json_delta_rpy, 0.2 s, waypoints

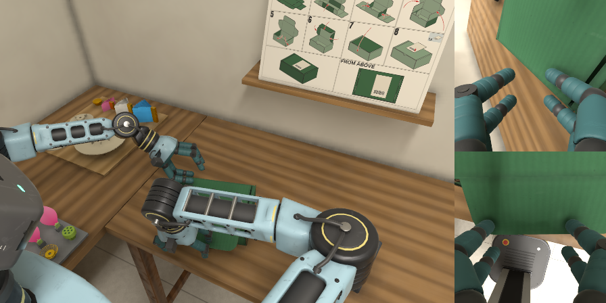R 376 -9 836, 25 6 -97, 22 -98 0, 80, tips 19 -48 131, 19 48 131, -19 48 131, -19 -47 131. L 576 76 862, 22 -74 -64, -48 49 -73, 33, tips 19 24 131, 19 -25 131, -19 -25 131, -19 25 131. Base. Camera 18 -299 1509, 68 33 -66, 42 -91 -3

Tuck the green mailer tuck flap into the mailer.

{"right": {"position": {"x": -0.3, "y": -0.1, "z": -3.4}, "rotation": {"roll": 0.0, "pitch": 0.0, "yaw": 0.2}, "index": {"index_x": 0.0, "index_y": -0.1, "index_z": 0.0}, "middle": {"middle_x": 0.0, "middle_y": 0.0, "middle_z": -0.1}, "ring": {"ring_x": 0.0, "ring_y": -0.3, "ring_z": 0.0}}, "left": {"position": {"x": -0.8, "y": -0.5, "z": -2.8}, "rotation": {"roll": 0.1, "pitch": -0.1, "yaw": -0.1}, "grip": 0.37, "thumb": {"thumb_x": 0.0, "thumb_y": 7.9, "thumb_z": 0.9}, "index": {"index_x": 0.0, "index_y": -0.1, "index_z": 0.0}, "middle": {"middle_x": 0.0, "middle_y": -0.3, "middle_z": 0.1}, "ring": {"ring_x": 0.0, "ring_y": 1.1, "ring_z": 0.0}}}
